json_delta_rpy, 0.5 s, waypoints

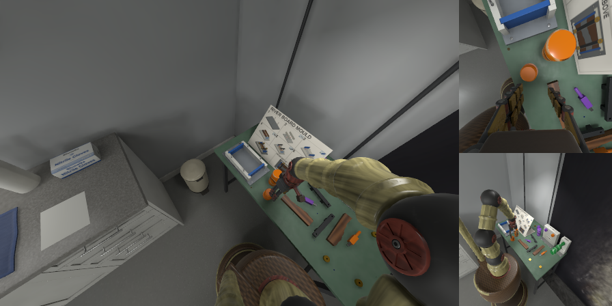R 387 228 114, -1 1 -100, 90 -44 -1, 58. Base. Camera 27 242 878, 41 37 -83, 67 -74 0

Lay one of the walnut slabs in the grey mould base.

{"arm": {"position": {"x": 34.9, "y": -114.5, "z": -16.4}, "rotation": {"roll": -0.7, "pitch": 0.1, "yaw": 17.2}}, "base": {"forward": -0.1, "left": 0.0, "turn_left": 0.0}}
